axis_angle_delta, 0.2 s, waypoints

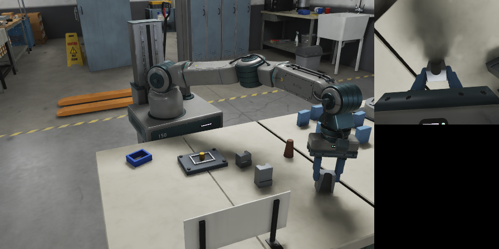R 731 198 51, 0 1 -100, -57 -82 0, 42. Base. Camera 1186 -414 537, -82 37 -43, 43 90 -4

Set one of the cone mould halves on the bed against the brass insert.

position: -0.5 -0.4 3.8; rotation: -0.01 0.01 -1.00 1.0; gripper: 0.1
base: 0.0 0.0 0.0
